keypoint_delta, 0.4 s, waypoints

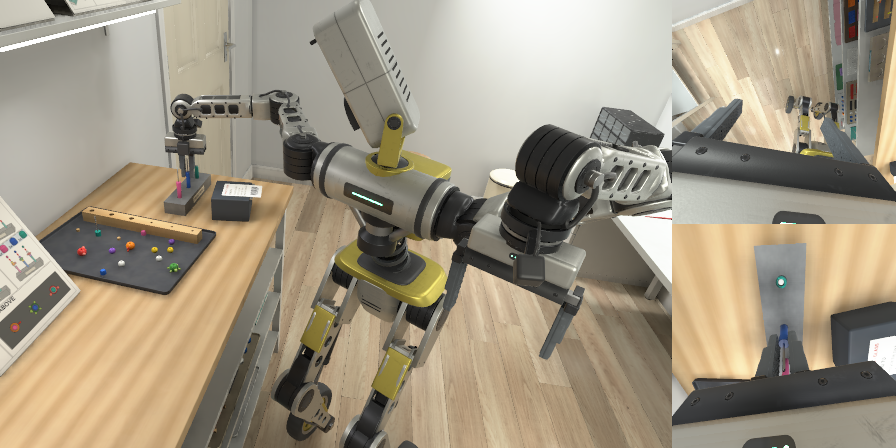R -394 652 1307, 0 100 0, 100 0 7, 13. L 232 369 417, 0 100 0, -81 0 58, 110. Base. Camera 742, 5 52 85, 99 -10 0

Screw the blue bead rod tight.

R500504500514500524486500477 L499499501500499500500499500 B500500500
